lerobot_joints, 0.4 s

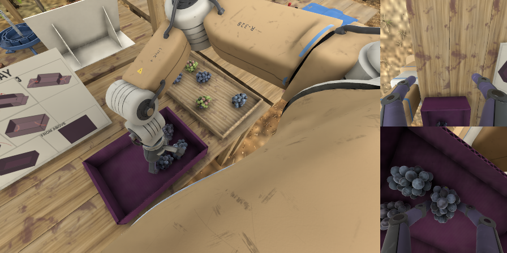R joints 89 3 -116 107 -66 -9 72, 280 -91 31, 0 0 -100, -52 86 0, 46, tips 0 -31 146, 0 31 146. L joints 125 51 -122 131 -73 13 -13, 301 323 191, 0 0 -100, 100 2 0, 111, tips 0 64 146, 0 -63 147. Torso joints 551. Base. Head -40 59. Camera 70 -42 584, 38 -33 -86, -65 -76 0
{"right_j1.pos": 88.8, "right_j2.pos": 2.7, "right_j3.pos": -115.8, "right_j4.pos": 107.3, "right_j5.pos": -65.6, "right_j6.pos": -9.3, "right_j7.pos": 72.0, "right_grip.pos": 36, "right_thumb_x.pos": 0.0, "right_thumb_y.pos": -30.7, "right_thumb_z.pos": 146.2, "right_index_x.pos": 0.0, "right_index_y.pos": 31.4, "right_index_z.pos": 146.4, "left_j1.pos": 125.2, "left_j2.pos": 51.1, "left_j3.pos": -122.1, "left_j4.pos": 131.4, "left_j5.pos": -73.2, "left_j6.pos": 13.0, "left_j7.pos": -12.6, "left_grip.pos": 88, "left_thumb_x.pos": 0.0, "left_thumb_y.pos": 63.9, "left_thumb_z.pos": 146.3, "left_index_x.pos": 0.0, "left_index_y.pos": -63.2, "left_index_z.pos": 146.8, "t1.pos": 550.6, "forward.pos": 0.0, "left.pos": 0.0, "turn_left.pos": 0.0, "pan.pos": -40.3, "tilt.pos": 59.5}

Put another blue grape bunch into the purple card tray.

{"right_j1.pos": 88.8, "right_j2.pos": 3.0, "right_j3.pos": -115.9, "right_j4.pos": 107.4, "right_j5.pos": -65.5, "right_j6.pos": -9.4, "right_j7.pos": 71.8, "right_grip.pos": 25, "right_thumb_x.pos": 0.0, "right_thumb_y.pos": -23.8, "right_thumb_z.pos": 145.1, "right_index_x.pos": 0.0, "right_index_y.pos": 22.0, "right_index_z.pos": 144.1, "left_j1.pos": 125.2, "left_j2.pos": 51.1, "left_j3.pos": -122.1, "left_j4.pos": 131.4, "left_j5.pos": -73.2, "left_j6.pos": 13.0, "left_j7.pos": -12.6, "left_grip.pos": 88, "left_thumb_x.pos": 0.0, "left_thumb_y.pos": 63.7, "left_thumb_z.pos": 146.8, "left_index_x.pos": 0.0, "left_index_y.pos": -63.3, "left_index_z.pos": 146.8, "t1.pos": 550.6, "forward.pos": 0.1, "left.pos": -0.1, "turn_left.pos": 0.0, "pan.pos": -40.3, "tilt.pos": 59.5}
